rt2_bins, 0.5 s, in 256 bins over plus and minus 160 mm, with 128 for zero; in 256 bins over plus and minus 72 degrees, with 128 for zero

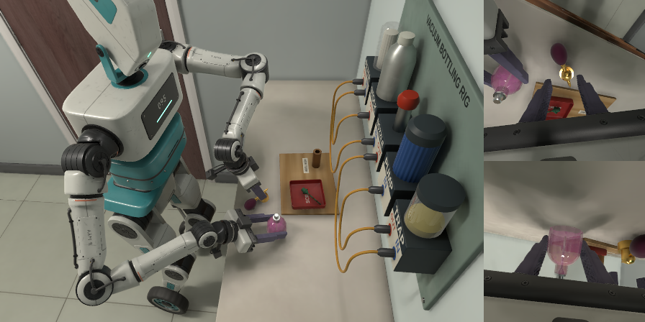R 504 -97 30, 67 57 -48, -65 76 0, 60. L 419 -7 81, 22 26 -94, -67 74 5, 50. Base. Camera 641 -683 1012, -25 62 -74, 95 29 -8

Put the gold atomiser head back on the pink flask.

0 128 128 128 128 128 128 164 126 132 121 129 128 130 156 128 128 128
